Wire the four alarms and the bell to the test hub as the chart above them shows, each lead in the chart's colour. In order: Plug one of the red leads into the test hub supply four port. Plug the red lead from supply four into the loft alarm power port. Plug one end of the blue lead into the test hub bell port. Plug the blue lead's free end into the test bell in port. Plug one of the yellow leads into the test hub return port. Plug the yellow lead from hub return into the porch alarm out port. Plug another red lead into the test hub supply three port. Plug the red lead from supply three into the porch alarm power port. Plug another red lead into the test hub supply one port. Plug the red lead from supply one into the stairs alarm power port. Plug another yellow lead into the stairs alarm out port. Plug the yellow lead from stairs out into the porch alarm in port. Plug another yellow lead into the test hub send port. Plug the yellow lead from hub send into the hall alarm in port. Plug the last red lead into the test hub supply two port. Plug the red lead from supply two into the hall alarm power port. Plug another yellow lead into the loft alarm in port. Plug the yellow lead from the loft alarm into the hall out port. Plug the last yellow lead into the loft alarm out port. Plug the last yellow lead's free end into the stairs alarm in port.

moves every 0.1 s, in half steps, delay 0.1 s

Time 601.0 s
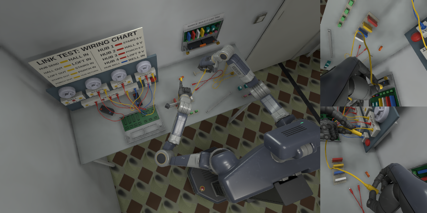C570 R566791418516598493410517541000t518535606i519555608m506545563r490543556l478542550e638770372 L526789394490500599474403498000t514462625i517446626m506456567r490458560l478460554e501788277

hold
hold
R507500498
hold
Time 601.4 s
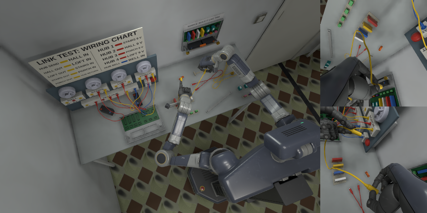C570 R566791418516598493410517541000t518535606i519555608m506545563r490543556l478542550e638770372 L526789394490500599474403498000t514462625i517446626m506456567r490458560l478460554e501788277

L504498500
hold
hold
hold
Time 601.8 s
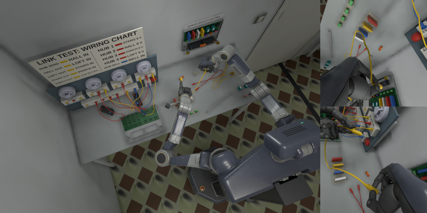C570 R566791418516598493410517541000t518535606i519555608m506545563r490543556l478542550e639771372 L526789394490500599474403498000t514462625i517446626m506456567r490458560l478460554e501788277

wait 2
Le517532511
Le537562520
L504498500e548568527
Le552564526
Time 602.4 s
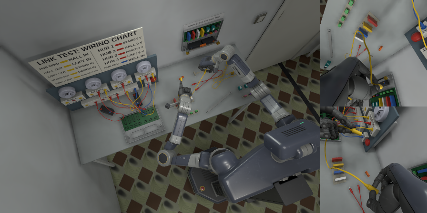C570 R566791418516598493410517541000t518535606i519555608m506545563r490543556l478542550e639771372 L526789394490500600474403498000t514462625i517446626m506456567r490458560l478460554e508798280

Le554558527
Le555552529
Le555544529
Le555538529
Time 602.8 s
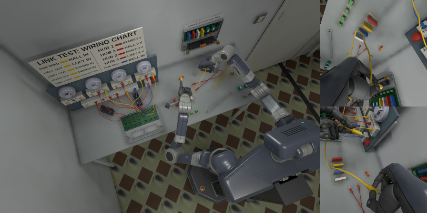C570 R566791418516598493410517541000t518535606i519555608m506545563r490543556l478542550e639771372 L526789394490500600474403498000t514462625i517446626m506456567r490458560l478460554e517808285

Le555534529
Le553528529
Le551522528
Le542516524
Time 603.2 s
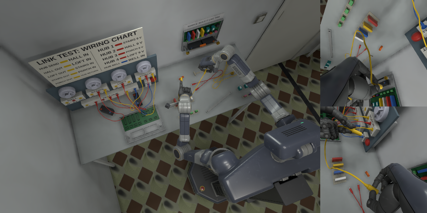C570 R566791418516598493410517541000t518535606i519555608m506545563r490543556l478542550e639771372 L526789394490500600474403498000t514462625i517446626m506456567r490458560l478460554e529815291

L501498496
hold
L501498498
hold
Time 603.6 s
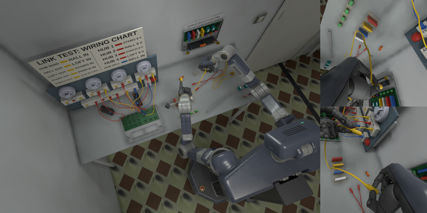C570 R566791418516598493410517541000t518535606i519555608m506545563r490543556l478542550e639771372 L526789394490500600474403498000t514462625i517446626m506456567r490458560l478460554e534817293

hold
B500501500
B502506502
B504514505
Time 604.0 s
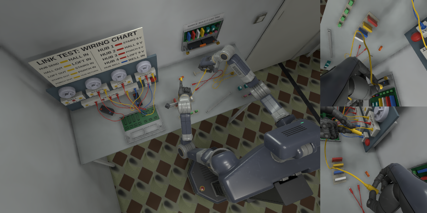C570 R566791418515599493410517541000t518535606i519555608m506545563r490543556l478542550e637771372 L525789394490500599474403498000t514462625i517446626m506456567r490458560l478460554e533817293

B507523508
B509531511
B511538514
B512544516
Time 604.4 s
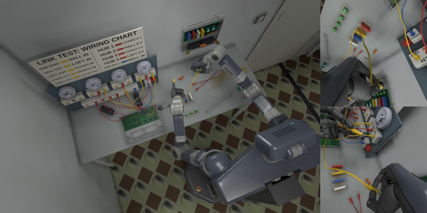C570 R551791415516599493409517538000t518535606i519555608m506545563r490543556l478542550e626771372 L511789391487500599474403497000t514462625i517446626m506456567r490458560l478460554e524817290

B514550517
B515555519
B516559521
B516561522
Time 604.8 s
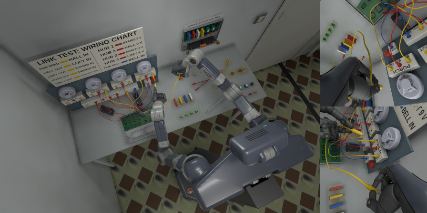C570 R514791407516599494407517532000t518535606i519555608m506545563r490543556l478542550e590771369 L476789380481500598475403495000t514462625i517446626m506456567r490458560l478460554e493817280

Rt501512495i503486490 B517563522
B518564523
B518563523
B517561522
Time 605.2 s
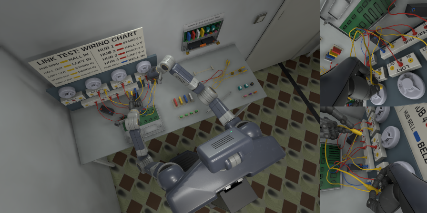C570 R475791396517598496405517526000t518535606i519555608m506545563r490543556l478542550e554771363 L439789366474500597475403493000t514462625i517446626m506456567r490458560l478460554e464817268

B516559521
B515555519
B514550517
B512545516
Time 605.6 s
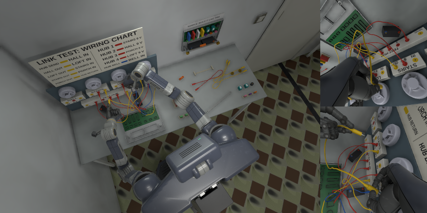C570 R445791385517598497404517521000t518535606i519555608m506545563r490543556l478542550e529771358 L411789353469500595475404492000t514462625i517446626m506456567r490458560l478460554e444817258

B510538514
B509530511
B507523508
B504515505
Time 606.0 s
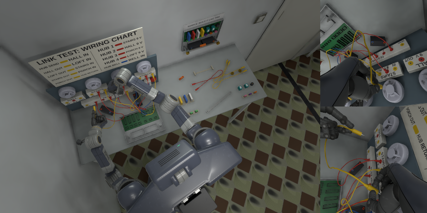C570 R423791376517598497403517517000t518535606i519555608m506545563r490543556l478542550e505771351 L390789343465500594475404491000t514462625i517446626m506456567r490458560l478460554e424817248

B502507502
hold
hold
hold
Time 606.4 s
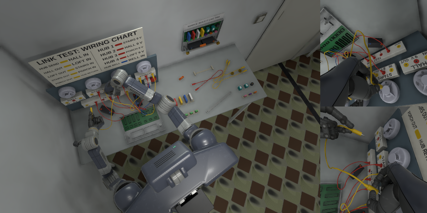C570 R422791375517599497403517516000t518535606i519555608m506545563r490543556l478542550e503771350 L389789342465500594476403491000t514462625i517446626m506456567r490458560l478460554e423817247

hold
hold
hold
hold
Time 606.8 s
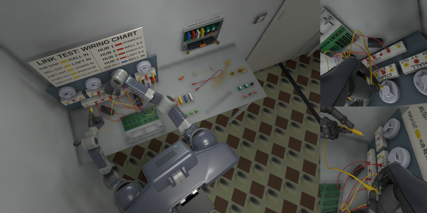C570 R421791375517598497403517516000t518535606i519555608m506545563r490543556l478542550e503771350 L388789342464500593475403491000t514462625i517446626m506456567r490458560l478460554e423817247

hold
hold
hold
hold
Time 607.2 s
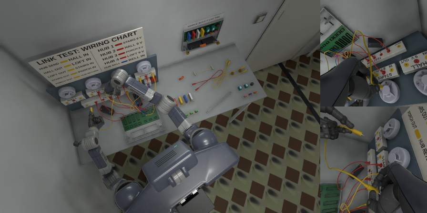C570 R421791375517599497403517516000t518535606i519555608m506545563r490543556l478542550e503771350 L388789342464500593476403491000t514462625i517446626m506456567r490458560l478460554e423817247

hold
R503510490 L496514499499500504500e496502485
R505524479 L488534499499498509500e490502463
R507544463 L478560496496498516500e481498434
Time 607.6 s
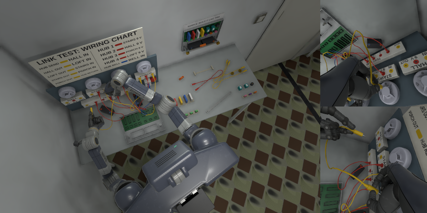C570 R421794373517599497403517516000t518535606i519555608m506545563r490543556l478542550e504774350 L387793342464500593479403492000t514462625i517446626m506456567r490458560l478460554e422818243

R507560449 L468584497495498524500e475492418
R507572439 L464598496496498526500e480490422
R510576435 L465604494494498525500e486490438
R510578435 L464604496493498527500t501492498i501508498e494492457
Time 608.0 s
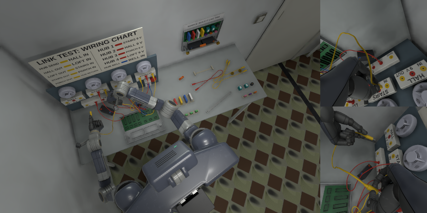C570 R422807362517599498403517516000t518535606i519555608m506545563r490543556l478542550e507784348 L380810342463497593495400494000t514462625i517446626m506456567r490458560l478460554e418817229

R510578438 L462604498495498528500t501491497i501509497e495494472
R510574441 L462604498495496528500t501490497i501510497m500500499r500500499l500500499e490492483
R510568445 L462600498493496527500t502489497i502511496m500500498r499500498l500499499e485490497
R506550457 L464586509494498523500m500500497l500499498e483488517
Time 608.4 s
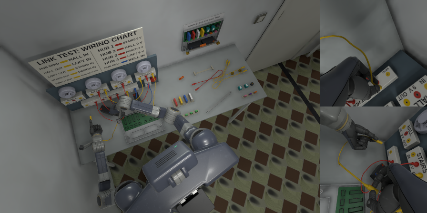C570 R424826348517599497403517516000t518535606i519555608m506545563r490543556l478542550e513800341 L370837341462492592518402500000t514462625i516447626m506456566r490458559l478459553e417815222

R504530474 L468570524494498518500t502489497m500499498r500499498e482488539
R504512488 L472546542497498510500e472480556
L474522557499500504500e467474570
L476510564e474472577
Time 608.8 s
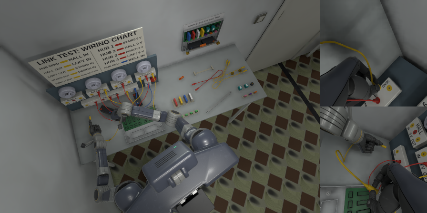C570 R424830344517598497403517516000t518535606i519555608m506545563r490543556l478542550e514803339 L363848350462491592527404502000t514461625i517447626m506455564r490457557l478459552e412811232

L479506564
L485500548
L493498530
L499496514t502491497i501509497m500500499
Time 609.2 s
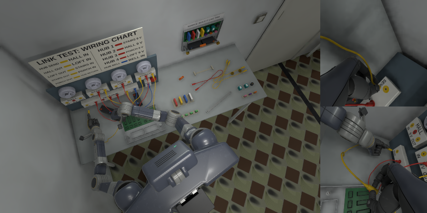C570 R424830344517598497403517516000t518535606i519555608m506545563r490543556l478542550e514803339 L359850360462491592527404502000t514461625i517447626m506455564r490457557l478459552e409807244

L502496504t501494498i500506498m500501501r500500501l501500501
R503500500 Lm500501502r500501502l501501502
R503500500 Lt502493498m500501503
L502498501500498500500r500501502
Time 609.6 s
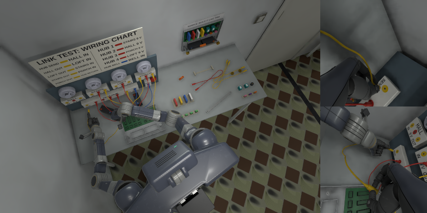C570 R424830344517598497403517516000t518535606i519555608m506545563r490543556l478542550e514803339 L358850361462491592527404502000t513462625i516447626m506456566r490458559l479459553e409807245

L503498507502494501500
L503498510503490502500
L502498514506486502500
L500498517506482502500
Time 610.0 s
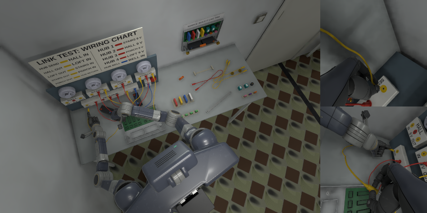C570 R424830344517598497403517516000t518535606i519555608m506545563r490543556l478542550e514803339 L358849363456488589528404501000t514462625i516447626m506456567r490459560l479460554e414810249

L501500516503486502500
L501500513502492501500
L499498512
L497496510
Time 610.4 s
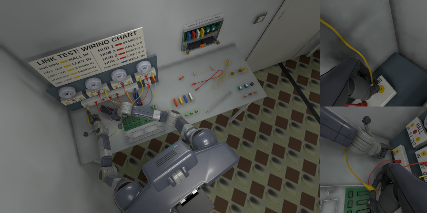C570 R425830344517598497403517516000t518535606i519555608m506545563r490543556l478542550e514803339 L357850366449487585528404502000t514462625i516447626m506456567r490459560l479460554e417811254

L498496506
L502498504
hold
L502496501502500501500
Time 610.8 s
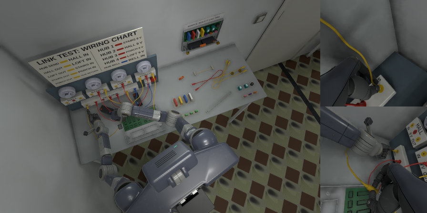C570 R425830344517599497403517516000t518535606i519555608m506545563r490543556l478542550e514803339 L357850367449487585528404502000t514462625i516447626m506456567r490459560l479460554e417810257

Lt502492498i501507498m500500501l500500501
Lt502491498i502508498
Lt502490497i502509497m500500499r499499499l500500499
L501496506t502489497i502511497m500499498r499499498l500499498
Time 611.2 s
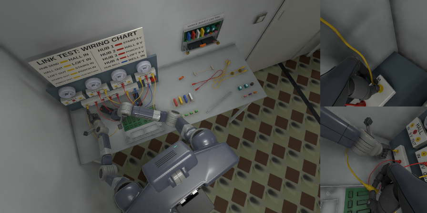C570 R425830344517598497403517516000t518535606i519555608m506545563r490543556l478542550e514803339 L357850367449486585529404501000t514462625i517448626m506456568r490458560l478460554e418810257

L500496510m500500497
L499496514t502488497i501509497m500499498r500499498l500499498
L499498514t501492498i500505498m500500499r500500499l500500499
Rt501511495i503486489 L498498513t501494498i500505498m500500501r500501500l501501501
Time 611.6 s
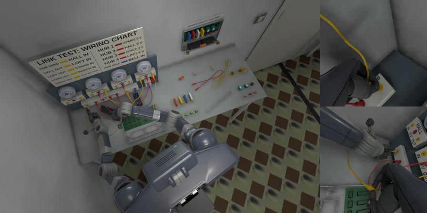C570 R425830344517598497403517516000t518535606i519555608m506545563r490543556l478542550e514803339 L356850370449486585529404501000t514459625i518450625m506455564r490457558l478459552e418808260

L499496514t501493498m500501503r500501502l501501502
L498494513t502491498i501506498
L499496512t502489498i501506498m500500503
Lt503488497i501507498m500500502
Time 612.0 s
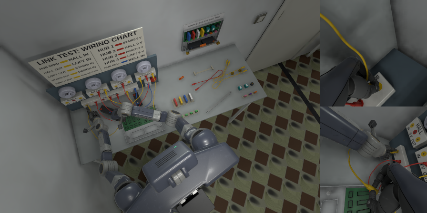C570 R425830344517599497403517516000t518535606i519555608m506545563r490543556l478542550e514803339 L355850372449486585529404501000t513461625i517451625m507456565r490458559l479460554e418806264

Lt503488497i501508497m500499501r500500499l500500499
Lt503488496i502510496m500499500r500499498l500499499
Li502510496l500499498
Lm500500499r500499498
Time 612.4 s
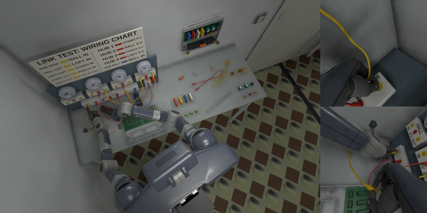C570 R425830344517599497403517516000t518535606i519555608m506545563r490543556l478542550e514803339 L355850373450486585529404501000t513459625i518450625m507455564r490458558l478459553e418806264

hold
hold
hold
L501496491
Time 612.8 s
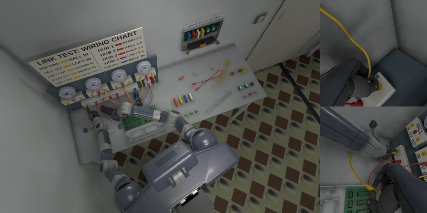C570 R425830344517599497403517516000t518535606i519555608m506545563r490543556l478542550e514803339 L355850373449486585529404501000t513459625i518449625m507455563r490457557l478459552e418806264

L503496482
L504498484
L504498488
hold
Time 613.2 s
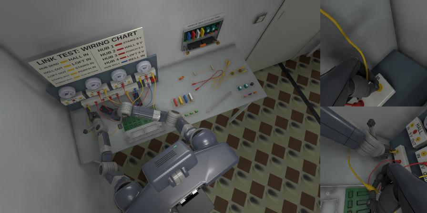C570 R424830344517598497403517516000t518535606i519555608m506545563r490543556l478542550e514803339 L356850371450486585529404501000t513458625i518449625m507456563r490457557l478459552e418808261

hold
L504498498
hold
hold
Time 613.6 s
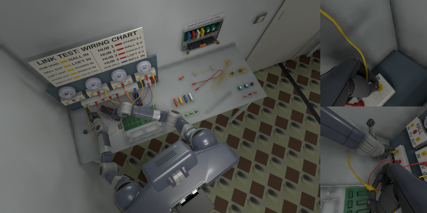C570 R425830344517598497403517516000t518535606i519555608m506545563r490543556l478542550e514803339 L356850370450486585529404501000t513458625i518449625m507456563r490457557l478459552e418808260

hold
L502496497
hold
hold
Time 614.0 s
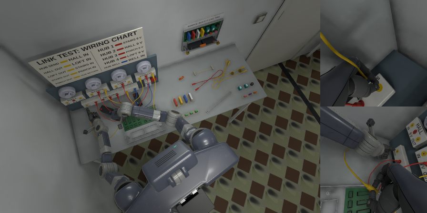C570 R425830344517598497403517516000t518535606i519555608m506545563r490543556l478542550e514803339 L356850370449486585529404501000t513458625i518449625m507456563r490457557l478459552e418808260

hold
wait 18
Rt500511496
hold
hold
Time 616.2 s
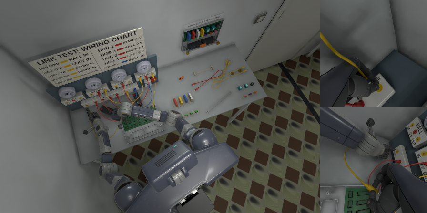C570 R425830344517598497403517516000t518535606i519555608m506545563r490543556l478542550e514803339 L356850370449486585529404501000t513458625i518449625m507456563r490457557l478459552e418808260

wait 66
Ri504485488
hold
hold
hold
hold
hold
hold
hold
hold
hold
hold
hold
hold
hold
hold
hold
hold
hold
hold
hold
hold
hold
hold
L504494491
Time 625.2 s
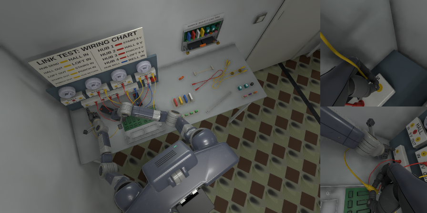C570 R425830344517598497403517516000t518535606i519555608m506545563r490543556l478542550e514803339 L356850370449486585529404501000t513458625i518449625m507456563r490457557l478459552e418808260

L507492483
L512488469
L516482460498500499500
L516480457497498493500
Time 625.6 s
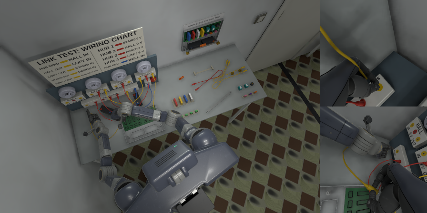C570 R425830344517598497403517516000t518535606i519555608m506545563r490543556l478542550e514803339 L358848364449487585528404502000t513458625i518449625m507456563r490457557l478459552e417811252

L515478462496496482500e488504462
L513476468489492467500e474484479
L510474473482490453500e461466496
L509474477478488445500
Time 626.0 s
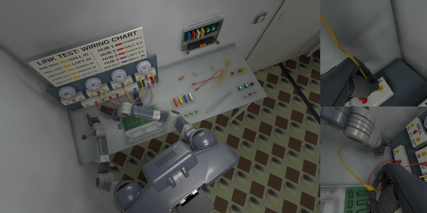C570 R425830344517599497403517516000t518535606i519555608m506545563r490543556l478542550e514803339 L360844356444506582505401511000t513458625i518449625m507456563r490457557l478459552e412809245

L507472480478488442500
L506470482479488440500
L506472482479488440500
L506472482480488442500
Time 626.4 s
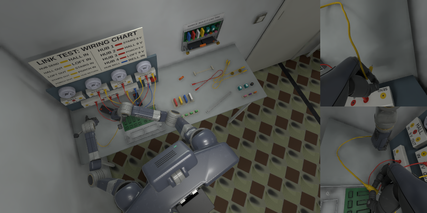C570 R424830344517598497403517516000t518535606i519555608m506545563r490543556l478542550e514803339 L361840351448544573461412525000t513458625i518449625m507456563r490457557l478459552e404799251

L506474485481490444500
L507478487485492459500
L506484492491496474500
L502492494497498488500
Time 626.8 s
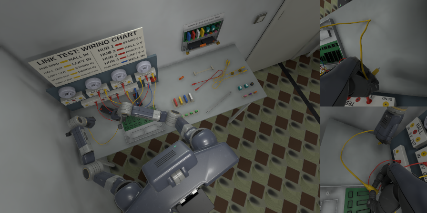C570 R424830344517598497403517516000t518535606i519555608m506545563r490543556l478542550e514803339 L362837348460565565435430530000t513458625i518449625m507456563r490457557l478459552e402791258

hold
L503498500
hold
hold
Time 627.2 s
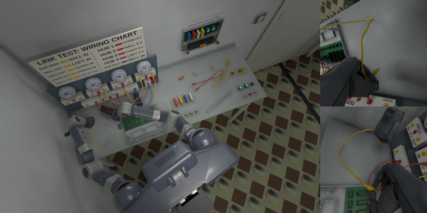C570 R424830344517598497403517516000t518535606i519555608m506545563r490543556l478542550e514803339 L362837348462567564433433530000t513458625i518449625m507456563r490457557l478459552e402789260

hold
hold
hold
hold
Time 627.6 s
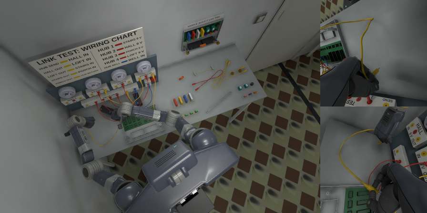C570 R424830344517598497403517516000t518535606i519555608m506545563r490543556l478542550e514803339 L362837348462567564433433530000t513458625i518449625m507456563r490457557l478459552e402789260

hold
hold
hold
hold
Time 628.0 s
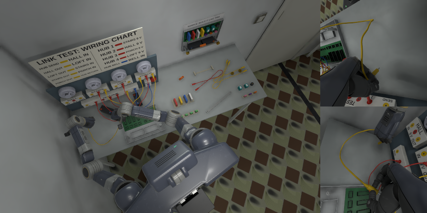C570 R424830344517598497403517516000t518535606i519555608m506545563r490543556l478542550e514803339 L362837348462567564433432530000t513458625i518449625m507456563r490457557l478459552e402789260

hold
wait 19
Lt502493498i500507498
Lt509488497i499499500m500501503
Lt530478490i498468503m499501525r500505508l501502502
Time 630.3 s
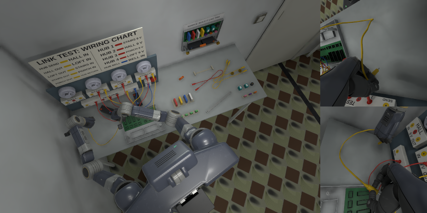C570 R424830344517598497403517516000t518535606i519555608m506545563r490543556l478542550e514803339 L362837348462567564433433530000t514458625i517448626m507456564r490457557l478459552e402789260

Lt544466478i501435493m497472556r499495543l501503522
Lt540459465i507419473m497417552r494451563l493480548
Lt516459460i509439468m497397517r492395531l484435543
Lt501470469i509469475m501422486r494403498l478421515
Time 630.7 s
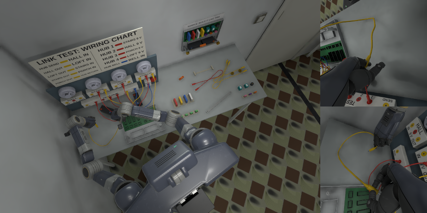C570 R424830344517598497403517516000t518535606i519555608m506545563r490543556l478542550e514803339 L362837348462567564433432530023t564414591i521367608m503385625r486412622l473441601e402789260

Lt494483483i506489488m502463478r497445477l484439487
Lt494493493i505494492m502487489l497477487
Lt496498499i503495492m500494493r500496496l502492493
Lt497499500i502495492m500498497r500497498l502496495
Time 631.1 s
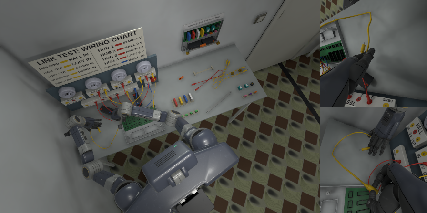C570 R424830344517598497403517516000t518535606i519555608m506545563r490543556l478542550e514803339 L362837348462567564433433530029t556396574i528358599m505348603r482357599l460381590e402789260

Li501496492
Li499499498m500503503
Li499499498m499503503l500499499
Li499501501m499503503
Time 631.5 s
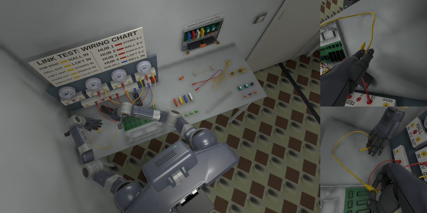C570 R424830344517598497403517516000t518535606i519555608m506545563r490543556l478542550e514803339 L362837348462567564433432530030t555396574i528355594m504349604r482355598l460378585e402789260

Li499501502m499503503
Lm499503503
Lm499503503
Li500501501m500503503
